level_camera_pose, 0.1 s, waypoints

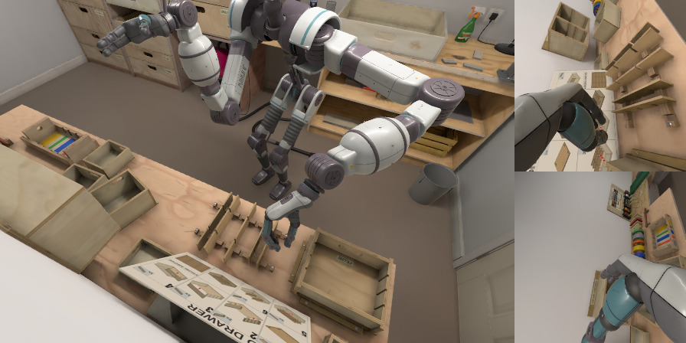R -377 310 742, -3 -8 -100, -95 32 1, 119, tips 21 -14 152, 30 130 154, 6 130 155. L 93 702 302, 6 81 -58, 99 0 10, 13, tips 21 -41 153, 30 -75 155, 6 -75 155. Base. Camera 849, 2 77 64, 100 -3 0
R406578435497492400405532501119t500500500i500500500m500500500 L523676326506581442599500510013t500500500i500500500m500500500 B500500500

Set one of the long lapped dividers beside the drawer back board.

L507676338488582444598500480013
